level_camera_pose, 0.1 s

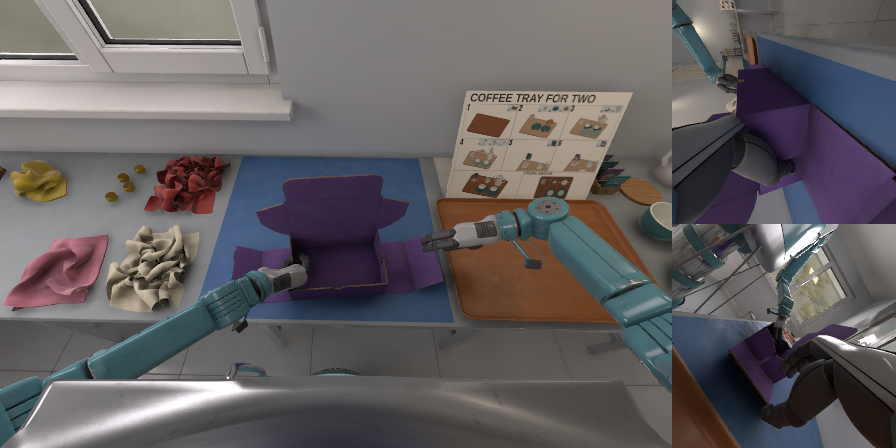R 246 574 318, -47 86 20, -88 -43 -18, 55, tips 15 12 124, 21 82 125, 4 82 125. L -107 619 300, -6 63 78, -100 0 -8, 0, tips 14 -40 123, 21 -52 125, 3 -52 124. Base. Head 0 56. Camera 1426, 0 83 56, 100 0 0
R562644329453586520412457482055t500500500i500500500m500500500 L473655325494563578400500492000t500500500i500500500m500500500 B500500500 E500500

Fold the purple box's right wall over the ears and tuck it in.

R560650329442580517419445479055t500499500m500501500 L472657325493563577400500492000t506470485i498520489m502509496
